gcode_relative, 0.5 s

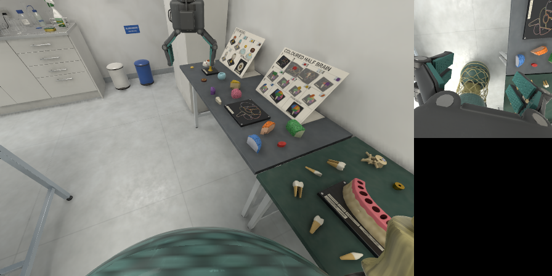R 637 37 383, 0 0 -100, 0 -100 0, 112. Base. Head -1 46. Camera 134 -2 565, 70 -1 -71, -2 -100 0

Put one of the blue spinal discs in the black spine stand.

G91 G1 X0.3 Y-0.6 Z0.0
M100 (base) -0.4 0.0 -4.5
